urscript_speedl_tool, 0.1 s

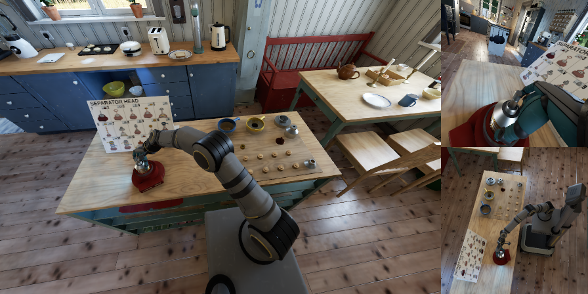R -385 609 375, -24 91 -34, -84 -2 55, 44, tips 13 1 104, 13 78 105, 5 36 62. Base. Head -8 52. Camera 724, 0 79 62, 100 0 0

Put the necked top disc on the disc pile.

speedl(in_tool([0.037, 0.001, -0.078, 0.00, 0.00, 0.00]), a=5)
rq_move(116)
set_thumb([0.000, 0.000, 0.000])
set_index([0.000, 0.000, 0.000])
set_middle([0.000, 0.000, 0.000])
set_base([0.000, 0.000, 0.00])
set_head([0.00, 0.00])
